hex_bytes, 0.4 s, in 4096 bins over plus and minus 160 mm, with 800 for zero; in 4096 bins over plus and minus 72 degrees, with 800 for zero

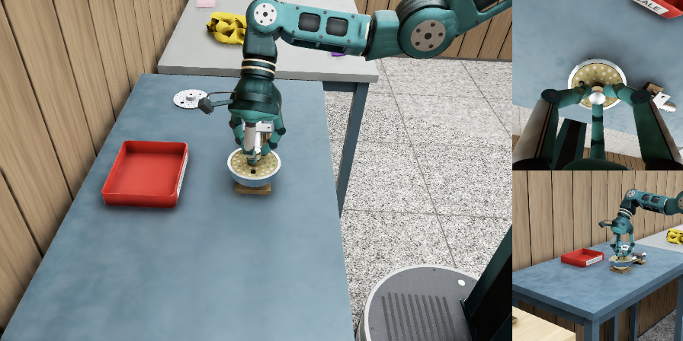R 7 522 668, 0 100 0, 20 0 98, 21, tips 0 -19 152, 16 9 151, -16 9 151. Base. Camera 606, 1 65 76, 100 -2 0

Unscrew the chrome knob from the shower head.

7F98027FF7FD80361DDA680077A8378A385D85176085B84F800800800
